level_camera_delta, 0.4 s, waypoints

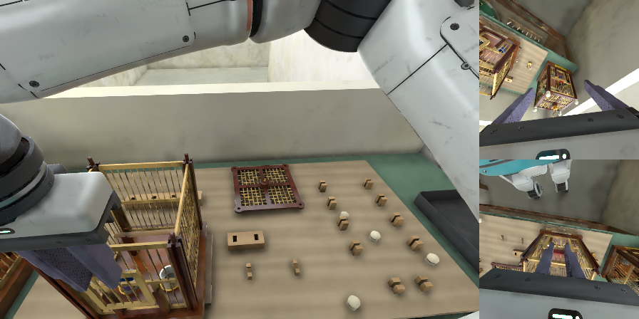R -183 295 139, 1 100 8, -100 1 -9, 27. L -460 158 -3, -36 87 35, -70 0 -71, 128. Base. Head -25 37. Camera 588, 0 60 80, 100 0 0

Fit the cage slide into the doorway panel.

R486502523500501501474 L501500500500500500500 B500500500
